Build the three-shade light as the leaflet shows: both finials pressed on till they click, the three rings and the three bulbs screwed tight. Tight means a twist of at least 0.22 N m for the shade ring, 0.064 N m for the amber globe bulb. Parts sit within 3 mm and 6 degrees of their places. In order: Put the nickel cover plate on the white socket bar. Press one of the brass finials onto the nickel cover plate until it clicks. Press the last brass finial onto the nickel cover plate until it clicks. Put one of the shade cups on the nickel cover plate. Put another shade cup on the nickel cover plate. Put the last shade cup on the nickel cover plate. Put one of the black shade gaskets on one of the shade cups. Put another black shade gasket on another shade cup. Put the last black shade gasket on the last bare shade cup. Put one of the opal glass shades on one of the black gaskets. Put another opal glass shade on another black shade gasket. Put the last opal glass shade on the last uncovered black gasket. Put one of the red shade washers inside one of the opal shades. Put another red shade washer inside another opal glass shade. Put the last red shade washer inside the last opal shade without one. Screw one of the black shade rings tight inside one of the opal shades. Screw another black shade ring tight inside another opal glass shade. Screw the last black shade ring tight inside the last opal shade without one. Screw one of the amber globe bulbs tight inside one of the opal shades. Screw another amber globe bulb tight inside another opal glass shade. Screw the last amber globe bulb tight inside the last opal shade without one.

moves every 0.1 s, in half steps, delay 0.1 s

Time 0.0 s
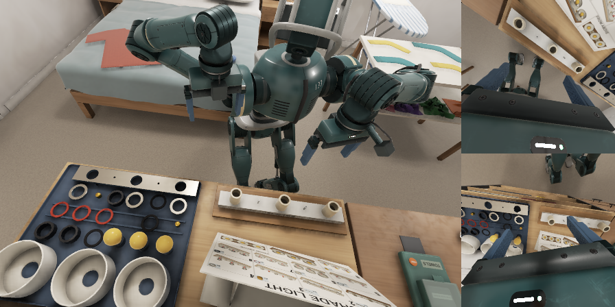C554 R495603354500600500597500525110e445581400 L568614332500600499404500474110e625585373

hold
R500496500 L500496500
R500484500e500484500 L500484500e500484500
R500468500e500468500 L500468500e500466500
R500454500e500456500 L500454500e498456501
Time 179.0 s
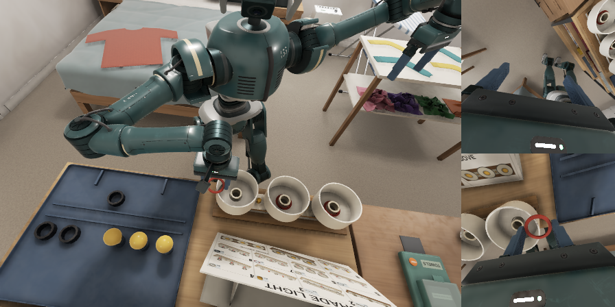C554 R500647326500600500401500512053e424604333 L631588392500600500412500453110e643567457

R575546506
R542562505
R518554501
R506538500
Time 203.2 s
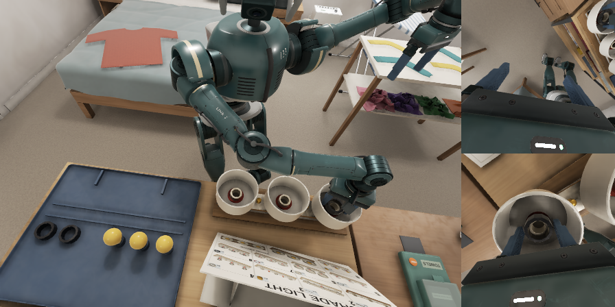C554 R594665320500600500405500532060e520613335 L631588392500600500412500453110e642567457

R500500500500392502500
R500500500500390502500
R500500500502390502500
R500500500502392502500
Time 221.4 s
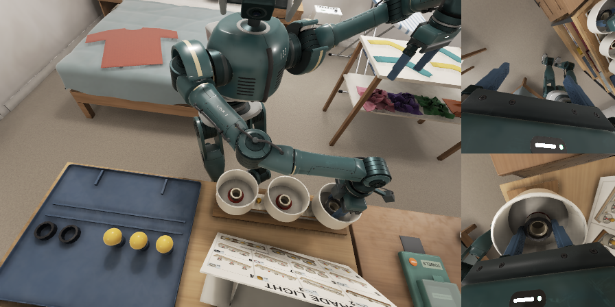C554 R593666320500600500480500402052e520611334 L631587392500600500412500453110e642567457

R502500498498612498500
R502500498498612498500
R502500498496612498500
R502500498496614498500e502512504
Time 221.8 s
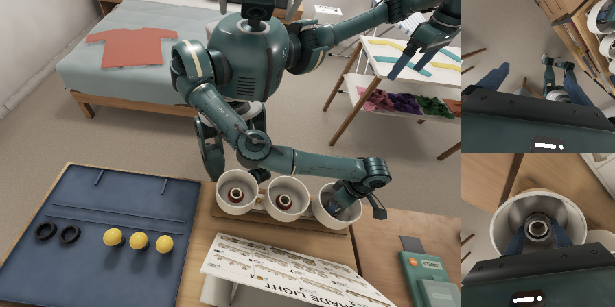C554 R594666320500600501414500449052e520612334 L631588392500600500412500453110e642567457

R500500498498612498500
R500500498498612498500
R500500498498612498500
R500500498498614498500
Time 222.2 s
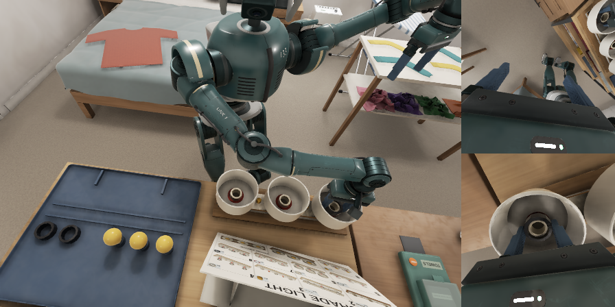C554 R594666320500600500404500529052e520614335 L631588392500600500412500453110e642567457

R500502498498614498500
R500502498498588498500
R500502498498544498500
hold
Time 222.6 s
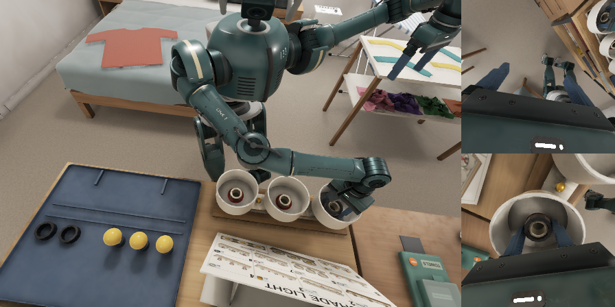C554 R593666320499600500445500583054e521615335 L631587392500600500412500453110e642567457

R502500500
hold
R502500500500500500507
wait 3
R502500500500500498515
hold
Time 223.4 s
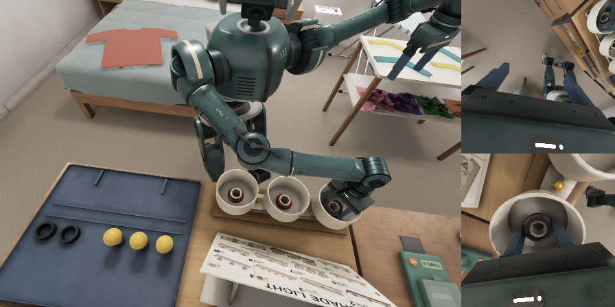C554 R593666320499600500446500584053e521615335 L631587392500600500412500453110e642567457

hold
hold
hold
hold
R500482500
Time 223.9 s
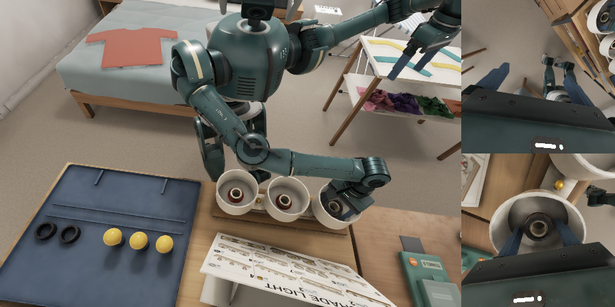C554 R594666320500600500446500584068e520616335 L631588392500600500412500453110e642567457

R498462500
R496436500
R486422499
R454430497
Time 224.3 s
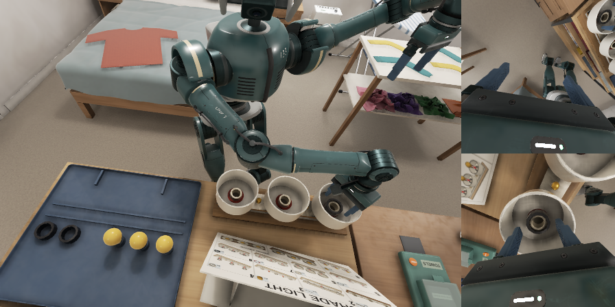C554 R593656320501600500446501584068e520612334 L631588392500600500412500453110e642567457

R417450494500498502500
R395472490500492502500e397492441
R389490490502484502500e386474444
R385500492502476502500e382474455
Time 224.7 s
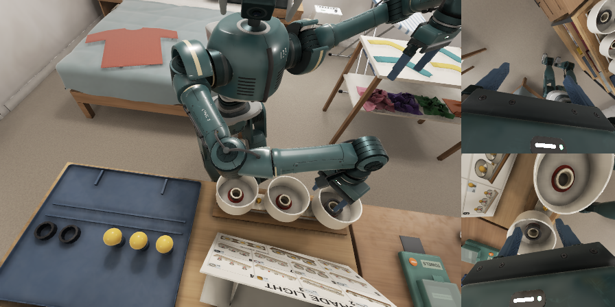C554 R573646318500600499441501581068e499607322 L631588392500600500412500453110e642567457

R385502494502468502500e381482467
R385502492502462502500e386482478
R387502492504458502500e389488488
R387502492504456502500e387490496
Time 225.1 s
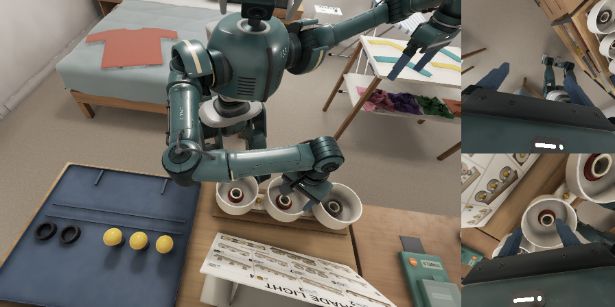C554 R551646316501600499425501566068e480604317 L631587392500600500412500453110e643567457

R385504492502458502500e388502506 Le498502500
R387498490502458502500
R387500492502456502500
R387504492502456502500
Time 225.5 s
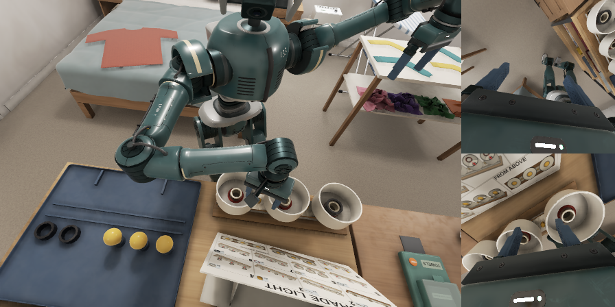C554 R527646315500600500408501539068e456603318 L631587392500600500412500453110e642567457

R389502490502458500500
R389500490500458500500
R389500490500458502500
R389500492502458502500
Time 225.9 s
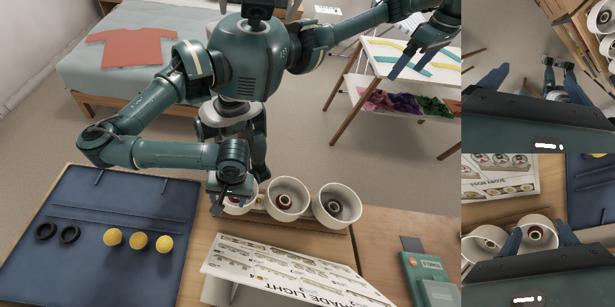C554 R503646313501600499400501508068e433604327 L631588392500600500412500453110e642567457

R389500490502458500500
R389500488500458500500
R389502488500458502500
R389500488500458500500
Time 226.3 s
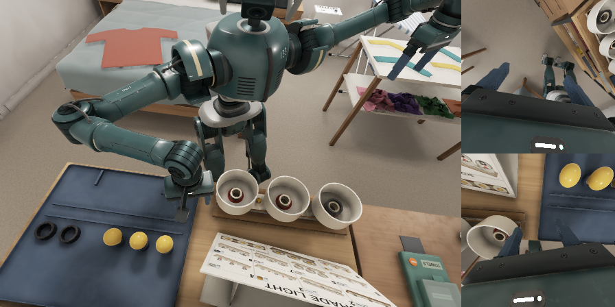C554 R479647310500600499403500477068e414602342 L631588392500600500412500453110e642567457

R389500488502458500500
R389500488502456500500
R391500486500456500500
R391500486498458500500
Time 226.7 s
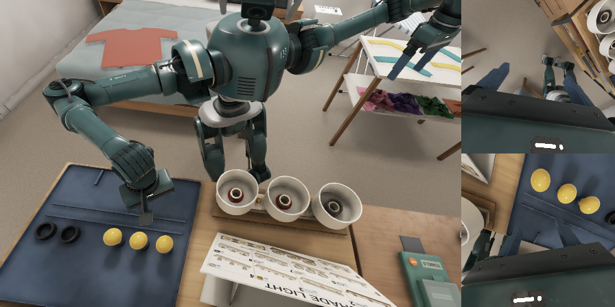C554 R455646308501600500415501448068e403599358 L631588392500600500412500453110e642567457

R389502486500458502500e478494554
R389502484500456502500e485498543
R390500482500456500500e489500535
R390500482500458500500
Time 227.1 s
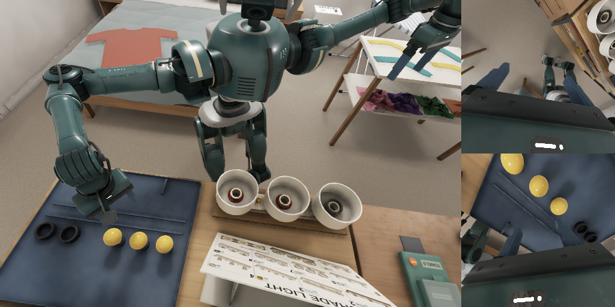C554 R431647304500600500435500424068e398598370 L631588392500600500412500453110e642567457

R390500482500460500500
R388502482500466500500
R390504480498474500500
R392510482498484500500
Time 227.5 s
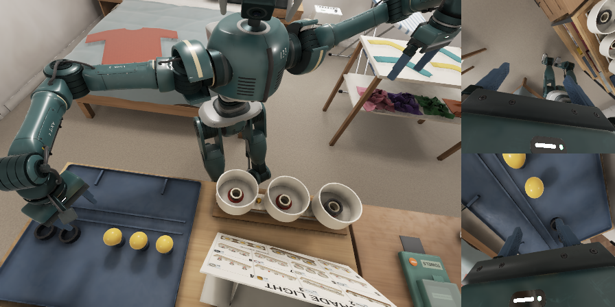C554 R407647300501600500457501410068e397597374 L631588392500600500412500453110e642567457

R397524484500490502500
R421552486
R451580490
R477588494e503512488
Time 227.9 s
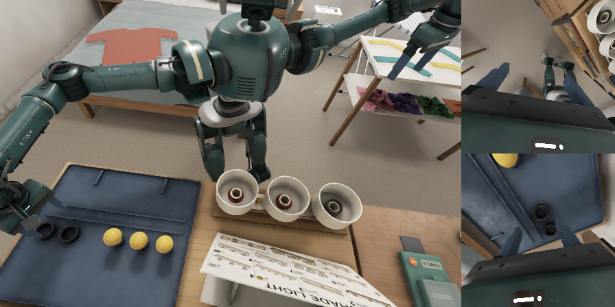C554 R388655297500600500463500407068e397597372 L631588392500600500412500453110e642567457

R494582496
R500560498
R500540500
R502520500
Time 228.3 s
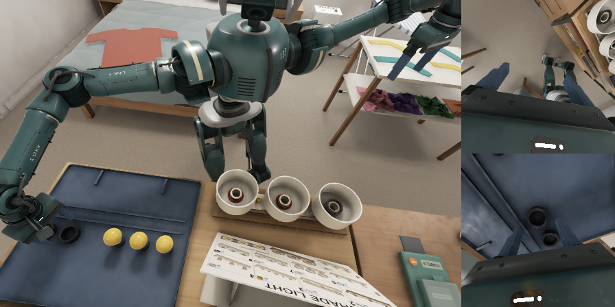C554 R386670297500600500463500407068e398599369 L631588392500600500412500453110e642567457

hold
hold
hold
hold
R502514502e502488496
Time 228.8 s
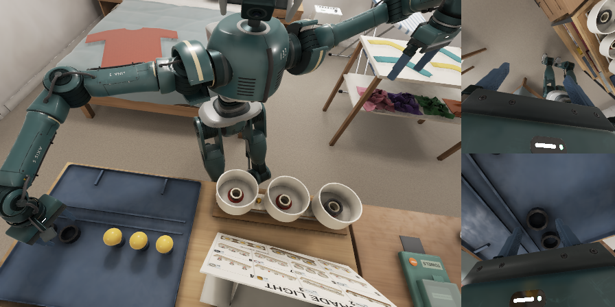C554 R386672297500600500463500407068e398599369 L631588392500600500412500453110e642567457

R502528502e503490492
R502538502
R500540502
R500532500
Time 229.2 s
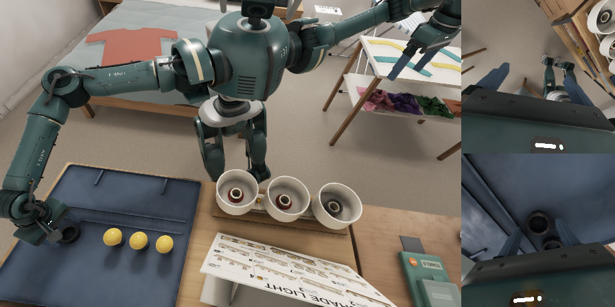C554 R386678297500600500463500407068e399598367 L631588392500600500412500453110e643567458

R500522500
R500512500
hold
hold
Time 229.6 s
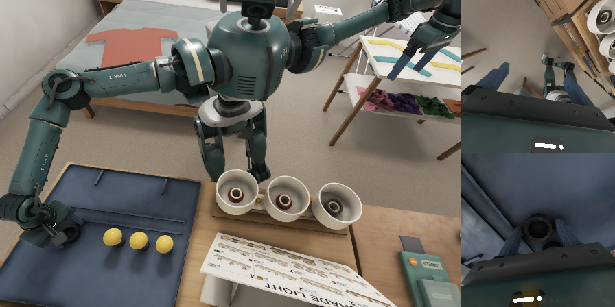C554 R386682297500600500463500407068e399598365 L631588392500600500412500453110e643567458

hold
R500500500500500500473
hold
hold
hold
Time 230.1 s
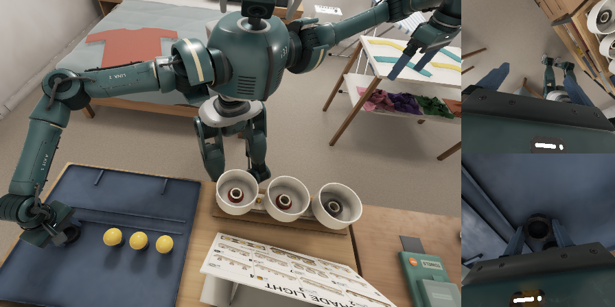C554 R386682297500600500463500407052e400598365 L631588392500600500412500453110e643567458

hold
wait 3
R500482500
R500460500
R500434500
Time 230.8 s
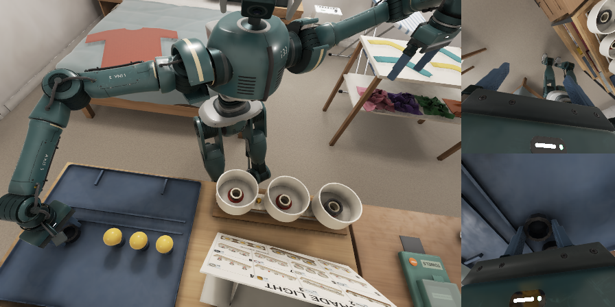C554 R386681297500600500463500407051e399598366 L631588392500600500412500453110e643567458

R500416500
R500402502
R506396502e494500523
R533410506e495498518
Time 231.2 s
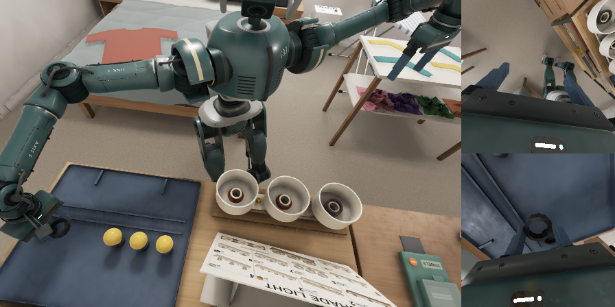C554 R386664297500600500463500407051e398596370 L631588392500600500412500453110e643567458

R565434509500496500500e495496516
R591462513500486500500e495498516
R605482514500474498500
R609496516502458498500
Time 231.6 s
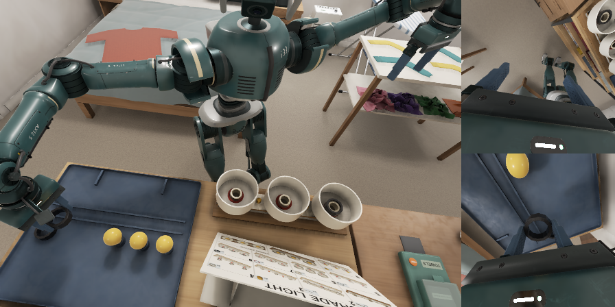C554 R399648299499600499467499406051e397595375 L631587392500600500412500453110e643566458

R612500518502444500500
R611500516500432500500
R609500516500428498500
R609500516502426498500
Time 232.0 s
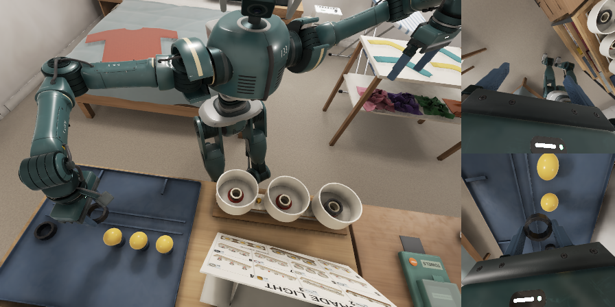C554 R422648303499600499505499400051e397595374 L631588392500600500412500453110e643566458

R609500516502426500500
R607502516500426500500
R607500516500426498500
R607500516502426498500
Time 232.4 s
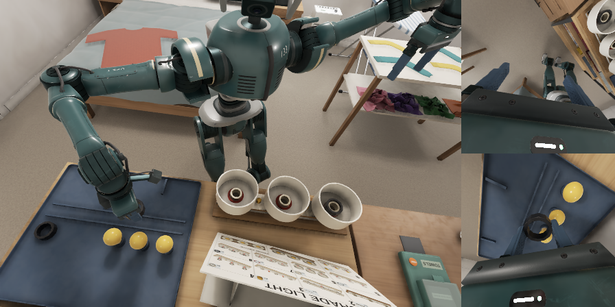C554 R445648306499600499557500418051e399596365 L631588392500600500412500453110e643566458

R607500516500426500500
R607500516500426500500
R607498514500428500500
R607498514500428500500
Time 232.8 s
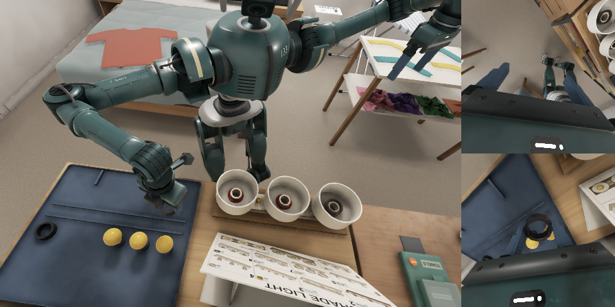C554 R469648310500600499592500460051e407600351 L631588392500600500412500453110e643566458

R609500516500426500500e568514423
R607500516500426500500e573508428
R607500514500428500500e581510432
R607500514500428500500e588512437
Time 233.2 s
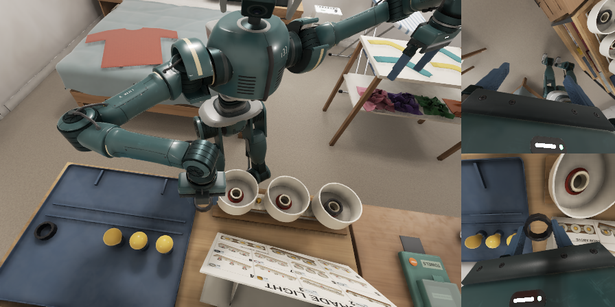C554 R492648313500600499599500514051e421603335 L631588392500600500412500453110e643566458

R607500516500426500500e596508443
R607500516500426500500e597502451
R607500516500428500500
R609498516500428500500
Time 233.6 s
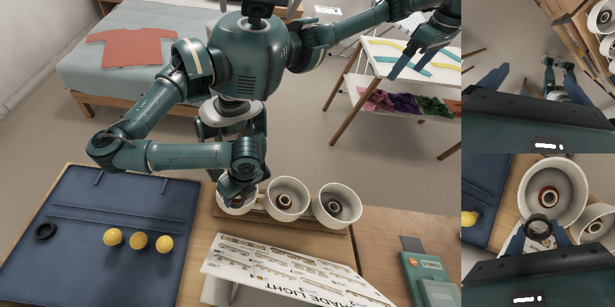C554 R515648316500600500577501564051e442605323 L631588392500600500412500453110e643567458

R609500514500432500500
R609500514500444500500
R607500516500458500500
R597500515500474498500
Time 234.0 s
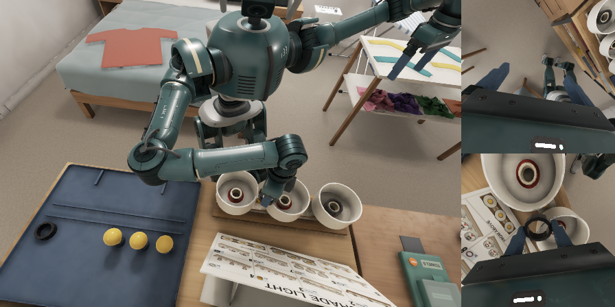C554 R539648320499600500538500593051e465605317 L631588392500600500412500453110e643567458

R583502512500488498500
R559504508
R536506505
R518504501
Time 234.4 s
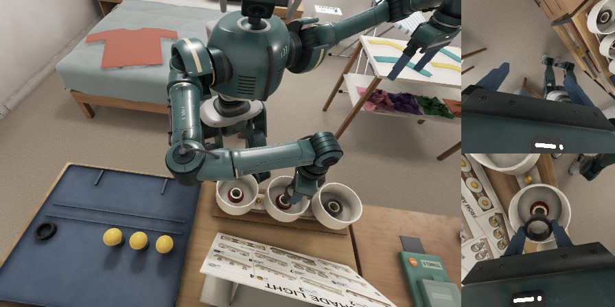C554 R557649323500600500526500597051e483604317 L631588392500600500412500453110e643567458

hold
hold
hold
hold
R492512503
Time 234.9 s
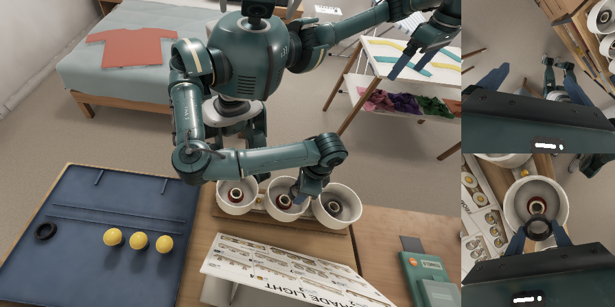C554 R559649323500600500526500597051e485605318 L631588392500600500412500453110e643567458

R484526505
R479540508
R479546508
R486542505
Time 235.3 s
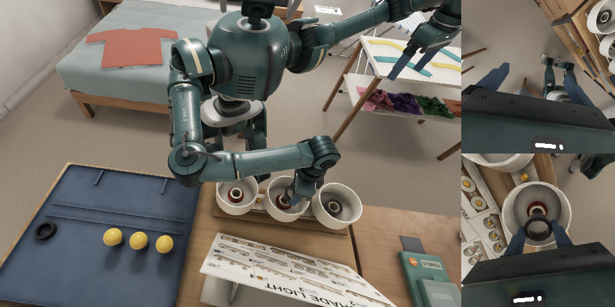C554 R556654324500600500526500596051e482607317 L631588392500600500412500453110e643567458

R496534500
R500526500
R500522500
R500514500
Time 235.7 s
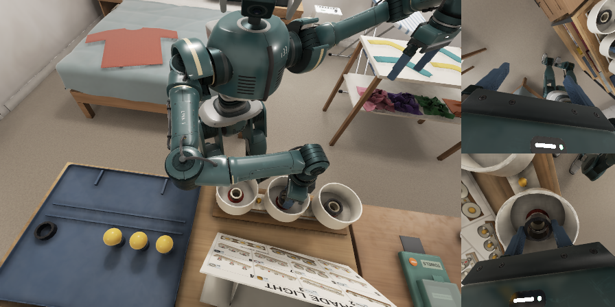C554 R555662324500600500526500596051e480611318 L631588392500600500412500453110e643567458

R502506500
hold
hold
R502506500500546498500
R502506500498592498500
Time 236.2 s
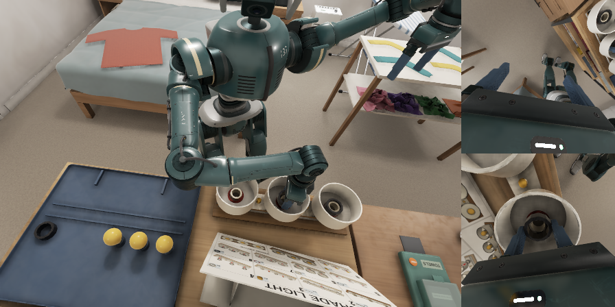C554 R554663324500600500526500596052e480611318 L631588392500600500412500453110e643567458

R502506500498612498500
R500506500498614498500
R500506502498616498500
R500506502496616498500
